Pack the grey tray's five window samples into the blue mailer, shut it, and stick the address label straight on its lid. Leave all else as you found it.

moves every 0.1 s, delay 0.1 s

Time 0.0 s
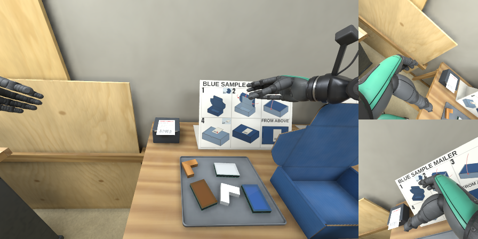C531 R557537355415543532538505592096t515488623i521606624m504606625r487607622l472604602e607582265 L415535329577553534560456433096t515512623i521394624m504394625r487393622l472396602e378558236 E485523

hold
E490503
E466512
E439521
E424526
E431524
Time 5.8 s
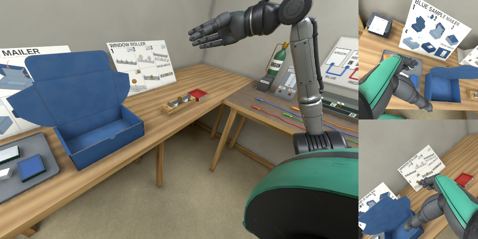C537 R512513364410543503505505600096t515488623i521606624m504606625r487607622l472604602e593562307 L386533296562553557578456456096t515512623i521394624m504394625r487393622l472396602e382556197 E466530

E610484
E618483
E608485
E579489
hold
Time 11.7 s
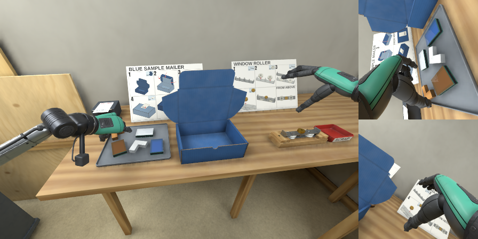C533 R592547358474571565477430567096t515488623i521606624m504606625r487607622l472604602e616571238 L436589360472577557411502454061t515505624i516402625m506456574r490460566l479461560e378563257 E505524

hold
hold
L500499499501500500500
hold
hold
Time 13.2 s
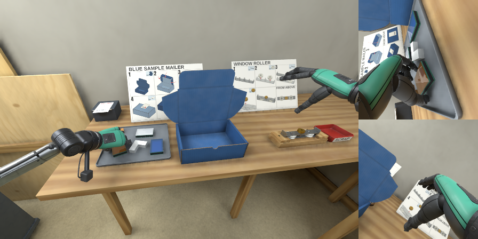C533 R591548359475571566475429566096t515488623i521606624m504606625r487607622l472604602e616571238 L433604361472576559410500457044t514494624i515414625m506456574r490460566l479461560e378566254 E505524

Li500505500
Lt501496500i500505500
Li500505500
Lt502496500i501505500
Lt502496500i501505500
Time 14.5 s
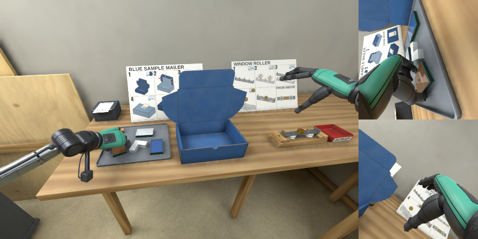C533 R591548359475571566475429566096t515488623i521606624m504606625r487607622l472604602e616571238 L433604361472576559410500457031t514486624i515425625m506456572r490460564l479461557e378566254 E505524

L506474500500502500500m500500497r500500497l500500498
L513465499500504500500i502523494m500500497r500500497l500500498
L525465499500505500500
L537471500500506500500m500500497r500499497l500499498
L546478500500506500500
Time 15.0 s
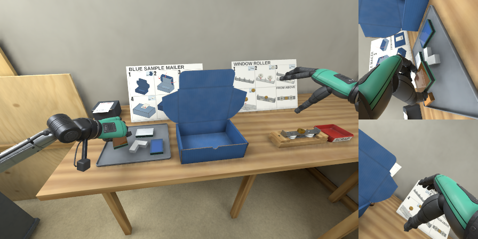C533 R591548359475570566475429566096t515488623i521606624m504606625r487607622l472604602e616571238 L440591361475576560408500461030t515486624i515425625m506456567r490460559l479460554e379565258 E505524

L550484500500506500500t501477496m500500497l500499498
L552488500500506500500m500499498r499499498
L553490501501505500500
L553491502501505500500
L553492503500506500500m500500499r500498499l500499499
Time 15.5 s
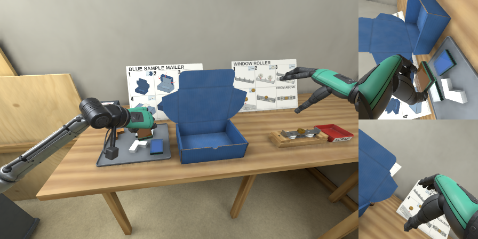C533 R591548359475571566475429566096t515488623i521606624m504606625r487607622l472604602e616571238 L467582361481576563404500471031t515486624i514425625m506455563r490458556l478459552e393573274 E505524

L553494505500506499500
L553497507500506499500
L553499509500505500500
L552500510500505500500
L549505510501505499500
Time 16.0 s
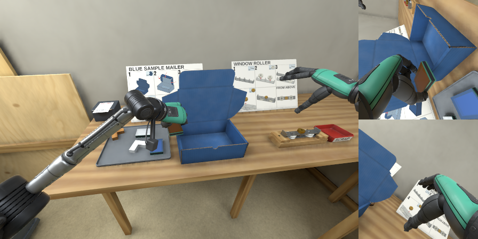C533 R591548359475571566475429566096t515488623i521606624m504606625r487607622l472604602e616571238 L496580364487576564402499481031t514486624i514425625m506455562r490457555l478458551e414575289 E505524

L544512509501505499500
L533522507501504500500
L521531505500503500500
L510537503
L503536501t500477496
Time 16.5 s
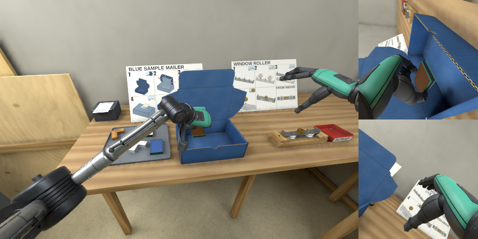C533 R591548359475571566475429566096t515488623i521606624m504606625r487607622l472604602e616571238 L517589368492576565401499489031t514486624i514425625m506455562r490457555l478458551e430577293 E505524

L500531500
L499523500
L499515500
L500508499
hold
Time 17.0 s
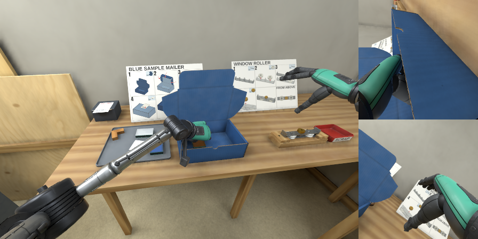C533 R591548359475571566475429566096t515488623i521606624m504606625r487607622l472604602e616571238 L518604369493576565401500489031t513486624i514425625m506455562r490457555l478458551e431582290 E505524

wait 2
L499501500500500500500
Lt501485498i502515497
Lt500496500i500504500
L500500501t500501500i500499500
Lt500501500i500499500
L500498500t500502500i500498500
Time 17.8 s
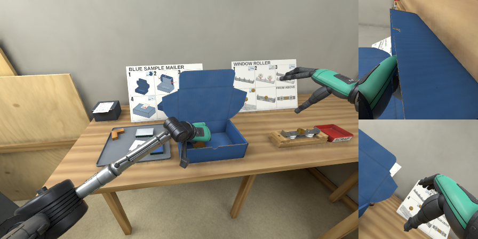C533 R591548359475571566475429566096t515488623i521606624m504606625r487607622l472604602e616571238 L518604369493576565401500489033t512488624i514424626m506455562r490457555l478458551e430582289 E505524

L500492500t500502500i500498500
L499483500t501506500i500491500m500501503r500501502l500501501
L499471499t502506500i501490500m500501507r500504504l501503503
L496462499t502503500i501493500m500502507r500501505l501502506
L489459497m500500506r500501503l500501504
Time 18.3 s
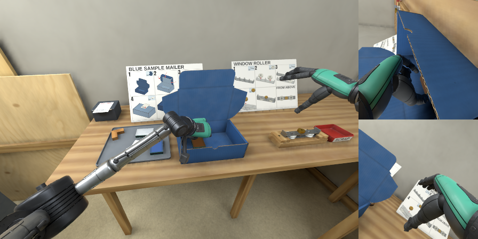C533 R591548359475571566475429566096t515488623i521606624m504606625r487607622l472604602e616571238 L518598368493576565401500489042t513493624i514416626m506456566r490458557l478459552e430580291 E505524

L479463494t501499500m500500505r500500506l500500502
L467473491l500500502e471491497
L457484489m500500503r500500504
L452493487500499500500r500500502
L450498486l500500502
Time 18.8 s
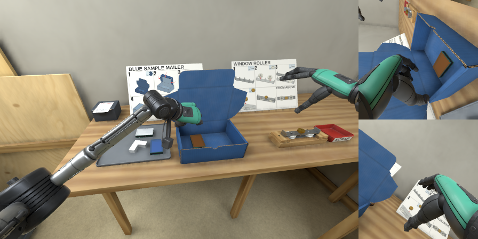C533 R591548359475570566475429566096t515488623i521606624m504606625r487607622l472604602e616571238 L504581365493575565401500489043t515493624i514413625m506457573r490460565l478460557e419575291 E505524

L451503486
L454509486
L461518487l501501501
L471523490500499500500
L483521494
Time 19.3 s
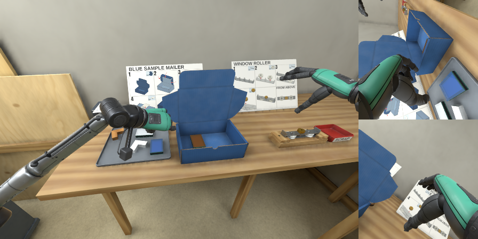C533 R591548359475570566475429566096t515488623i521606624m504606625r487607622l472604602e616571238 L479584358493575565401500489043t515493624i514413625m506457574r490460566l478460559e397575277 E505524

L492516497
L498508499
L500503500
L500500500
hold
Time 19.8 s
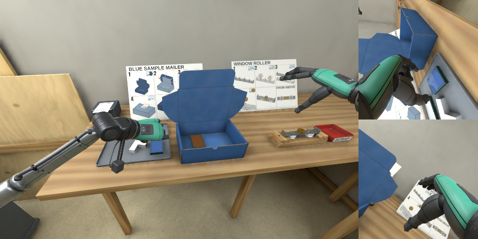C533 R591548359475571566475429566096t515488623i521606624m504606625r487607622l472604602e616571238 L474591356492575566401500488043t515493624i514413625m506457574r490460566l479461560e393575272 E505524

L500501500
L500506501
L499513502
L499519502500501500500
L499521502
L499519501
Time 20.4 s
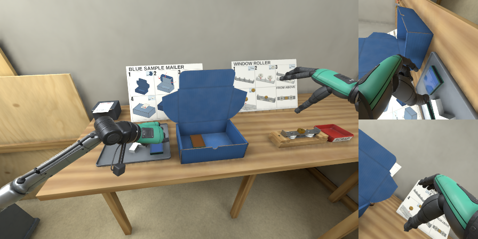C533 R591548359475571566475429566096t515488623i521606624m504606625r487607622l472604602e616571238 L474596357492575565401500488043t515493624i514413625m506457574r490460566l479461560e393577271 E505524

L500515500
L500509500
L500505500
hold
hold
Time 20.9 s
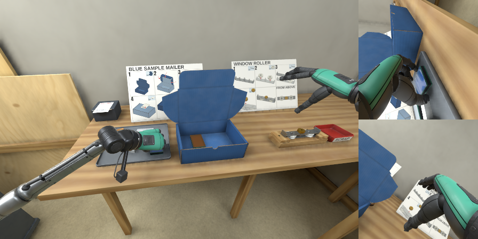C533 R591548359475571566475429566096t515488623i521606624m504606625r487607622l472604602e616571238 L474603357493575566401500489043t515493624i514413625m506457574r490460566l479461560e393579269 E505524

hold
L500500500t500497500i500503500
L500501500t500496500i500504500
Lt500496500i500504500
Lt501496500i501504500
Lt501496500i500505500
Lt501496500i500505500
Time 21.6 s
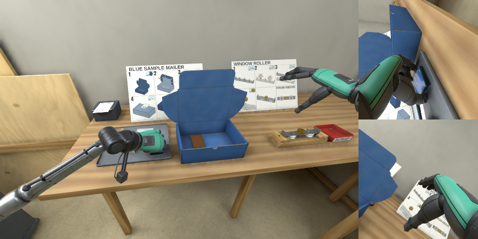C533 R591548359475571566475429566096t515488623i521606624m504606625r487607622l472604602e616571238 L474604357493575566401500489038t514490624i515418625m506457574r490460566l479461560e393579269 E505524

Lt501496500i500505500
Lt501496500i500505500
Lt501500500i500501500
Lt502493500i501508499m500500499r500500499l500500499
Lt502484498i502516497m500500497r500500497l500500497
Lt503477496i503522495l501500497
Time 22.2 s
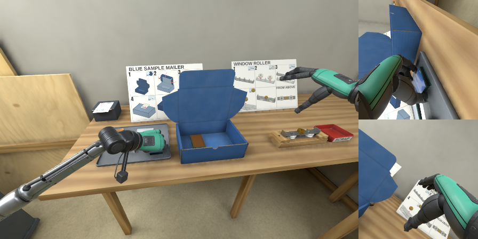C533 R591548359475571566475429566096t515488623i521606624m504606625r487607622l472604602e616571238 L474604357493575566401500489032t514488624i515423626m506457574r490460566l479461559e393579269 E505524

Lm500500497r500500497
Lt502477496i502522495m500500497r500500497l501499497
Lm500500497
Lm500500497r500500497l500500498
Lt503477496m500500497r500500497l500500498
L500499500
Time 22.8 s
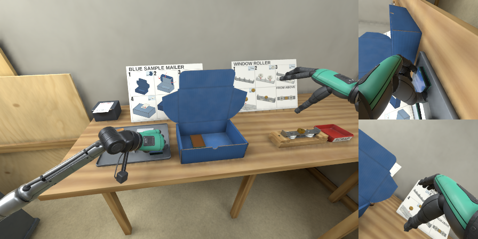C533 R591548359475571566475429566096t515488623i521606624m504606625r487607622l472604602e616571238 L474604357493575565401500489030t513486624i515425625m506457568r490460561l479460554e393579269 E505524

L500494500m500500497r500499498l500499498
L500487500
L502474500
L506463501t501477496m500499498r499499499l500499499
L514458502
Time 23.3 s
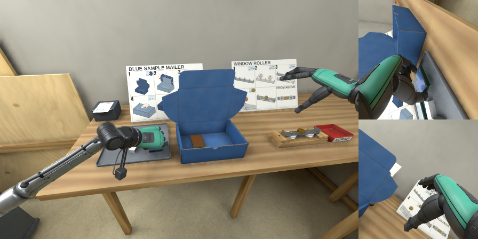C533 R591548358475571566475429566096t515488623i521606624m504606625r487607622l472604602e616571238 L474598357492575565401500489030t515486624i514425625m506457565r491459558l479460552e393577270 E505524

L522461504
L533471506500501500500i503522495m500499499r500499499l500499499
L542481507
L548489507
L551495507500500500500
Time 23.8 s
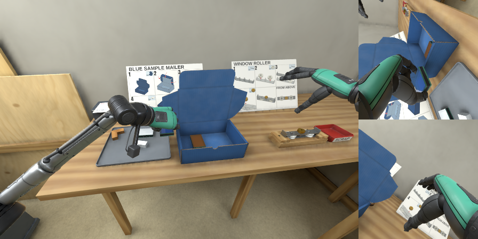C533 R591548359475571566475429566096t515488623i521606624m504606625r487607622l472604602e616571238 L489581360493575565401500489031t515486624i515425625m506455562r490458556l478458551e405575283 E505524

L550502507
L546508507
L538516505
L528525504
L516532502
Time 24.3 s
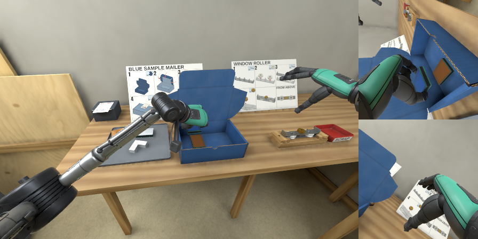C533 R591548359475571566475429566096t515488623i521606624m504606625r487607622l472604602e616571238 L514584363493576565401500489031t515486624i515425625m506455562r490458556l478458551e426576292 E505524

L506534501
L502529500t500477496r500499499
L500521499
L500513499500501500500
L499507500
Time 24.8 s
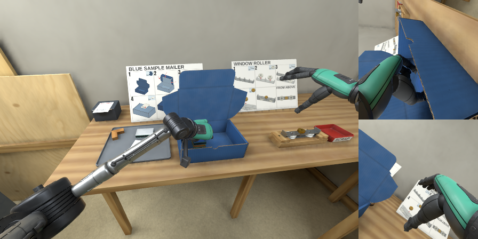C533 R591548358475571566475429566096t515488623i521606624m504606625r487607622l472604602e616571238 L518599364493575565401500489031t514486624i515425625m506455562r490457556l478458550e429582289 E505524

L500502500
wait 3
Lt501488499i502511499
L499500500t501500500i501500500
Lt500501500i500499500
L500499500t500502500i500499500
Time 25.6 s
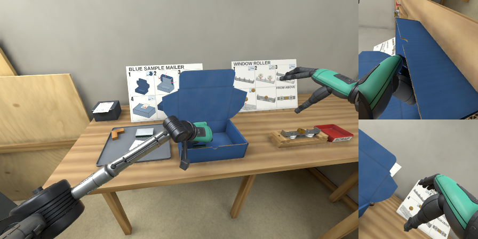C533 R591548359475571566475429566096t515488623i521606624m504606625r487607622l472604602e616571238 L518601364493575565400500490033t513487624i515423625m506455562r490457555l478458550e428582289 E505524

L500493500t500502500i500499500
L499484500t500503500i500498500
R500499500 L497471500t501507500i500491500m500501504r500501504l500502503
L492462499t501511500i500486500m500502507l500501503
L480462498t501515500i500483500m500501508r500502507l501502506
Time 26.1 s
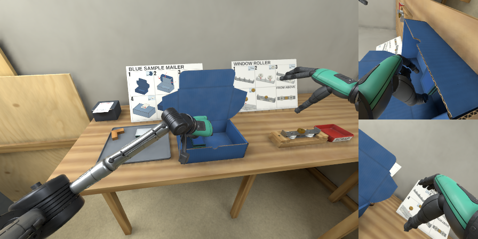C533 R591548359475571566475429566096t515488623i521606624m504606625r487607622l472604602e616571238 L517592364493575565400500490041t513493624i515417626m506456564r490458557l478459552e428580291 E505524

L468470497t501516499i500486500m500500507r500501503l500501503
L457481497501501500500i500488499m500500505r500500502l501502503
L450490497t501505499r500500502l501501503
L447497499
L447499502500500500500m500500501r500500502
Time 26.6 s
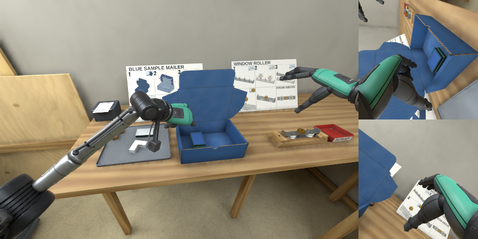C533 R591548359475571566475429566096t515488623i521606624m504606625r487607622l472604602e616571238 L497580363494575566400500491067t515510623i515398625m506457574r490459563l479461558e414575288 E505524

L447502508r500500502l500500501
L449504515501501500500
L451506521
L455509525r500501501
L461515526500500501500
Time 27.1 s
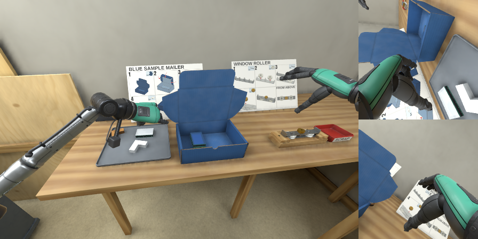C533 R591548359475570566475429566096t515488623i521606624m504606625r487607622l472604602e616571238 L469582370495574567400501492067t515510623i515398625m506457574r490459565l479461559e398572279 E505524

L469519523
L479518515
L489515508501500500500
L496509503
hold
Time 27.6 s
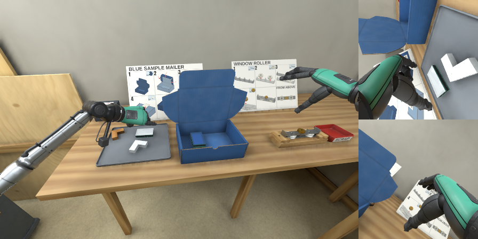C533 R591548359475571566475429566096t515488623i521606624m504606625r487607622l472604602e616571238 L457591379495574568400500493067t515510623i515398625m506457574r490460566l479461559e396573277 E505524

L500499500
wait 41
L500501500
L500505502500501500500
L500511505
L500517507
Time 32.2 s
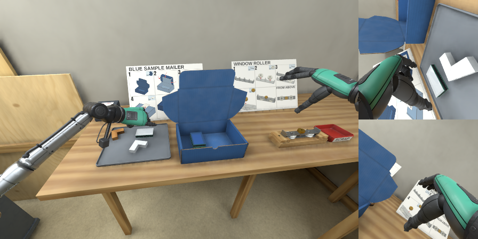C533 R591548359475571566475429566096t515488623i521606624m504606625r487607622l472604602e616571238 L457592380495573568400500493068t515510623i515398625m506457574r490460566l479461559e396574277 E505524

L500521508
L500520506
L500516502500501500500
L500511500
L500506500
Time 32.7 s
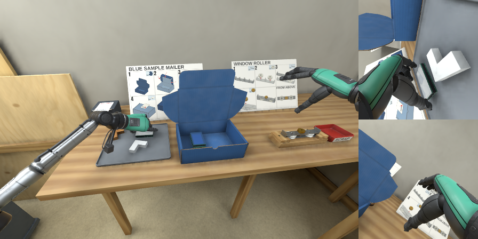C533 R591548359475571566475429566096t515488623i521606624m504606625r487607622l472604602e616571238 L457602383496574568400500494068t515510623i515398625m506457574r490460566l479461559e399577277 E505524

hold
hold
hold
L500500500t500494501i500502500
L499501500t500491501i500505501
Li500504500
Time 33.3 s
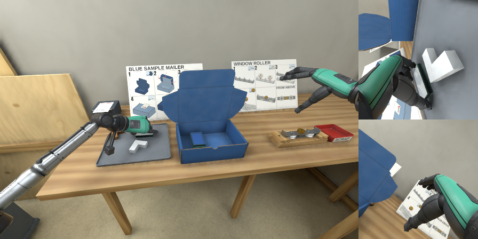C533 R591548359475571566475429566096t515488623i521606624m504606625r487607622l472604602e616571238 L457604383496573568400500494063t515507624i515401626m506457574r490460566l479461559e399577277 E505524

Lt500494500i500496499
Lt500495501i500497499
Lt501488502i501507502m500500497r500499498l500499499
Lt501479501i501520503r500500497l501500497
Lt502478500i501521502m500500497
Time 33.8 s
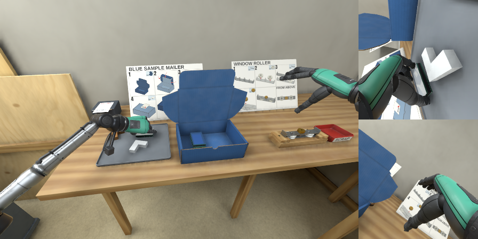C533 R591548359475571566475429566096t515488623i521606624m504606625r487607622l472604602e616571238 L457604383496573568400500494052t514498625i515405627m506457573r490459565l479461558e399577277 E505524

Lm500500497r500500497l501499497
Lt501479499m500500497r500500497l501500497
Lt502478499i501516501m500500497l500500498
Lm500500497r500500497l500500498
hold
Lm500500497r500499497l500499498
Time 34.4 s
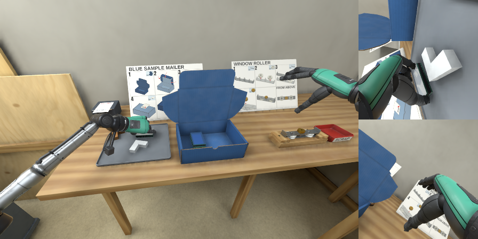C533 R591548359475571566475429566096t515488623i521606624m504606625r487607622l472604602e616571238 L457604383496573568400500494050t514497625i515407627m506457568r491460560l479461554e399577277 E505524

hold
Lt502480499i500518501m500500497
L501497500m500499498r499499498l500499499
L501491499
L502480497e495491502
L505469494
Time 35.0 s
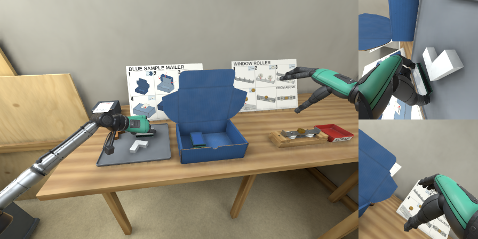C533 R591548359475571566475429566096t515488623i521606624m504606625r487607622l472604602e616571238 L457603383496574568400500494050t515497625i515407627m506456563r490459557l479459551e399577277 E505524

L513463488500499500500r500498499l500499500
L522465480
L530471474500499500500
L537478471
L542485472500499500500
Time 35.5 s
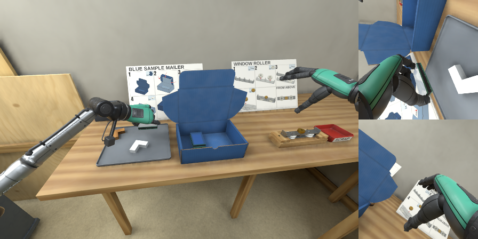C533 R591548359475571566475429566096t515488623i521606624m504606625r487607622l472604602e616571238 L466586375495573568400500493050t515497625i515407627m506456563r490457556l478458551e397572278 E505524

L546489477
L549492484
L552494491
L553497497500499500500t500479500
L552500502
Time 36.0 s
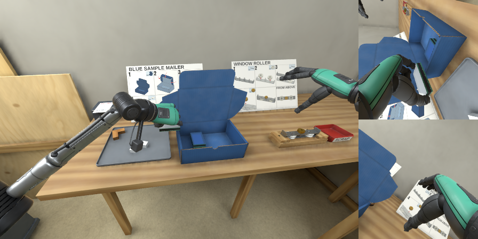C533 R591548359475571566475429566096t515488623i521606624m504606625r487607622l472604602e616571238 L491580364494573568400500492050t515497625i515407627m506456563r490457556l478458551e408574286 E505524

L549505504
L544512505500500499500
L534521504
L521529503
L510530501
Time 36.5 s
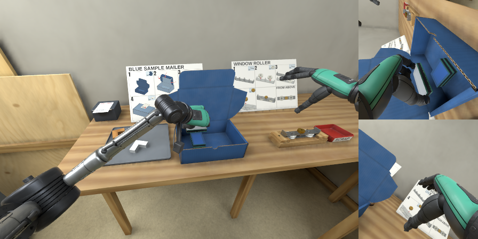C533 R591548359475571566475429566096t515488623i521606624m504606625r487607622l472604602e616571238 L516585365493574567400500490050t514497625i515407627m506456563r490457556l478458551e427576293 E505524

L503526500
L501518500
L500511499
L500504500500499500500
hold
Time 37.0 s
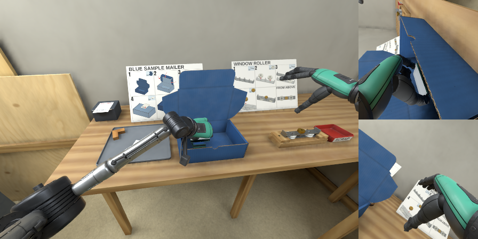C533 R591548359475571566475429566096t515488623i521606624m504606625r487607622l472604602e616571238 L519597366494573568400500491050t514497625i515407627m506456563r490457556l478458551e429581290 E505524

L499501500500500500500
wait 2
L500500500t501490500i501509501
Lt501500500i500501500
Lt500501500i500499500
L500498500t500502500i500499500
L500493500t500502500i500499500
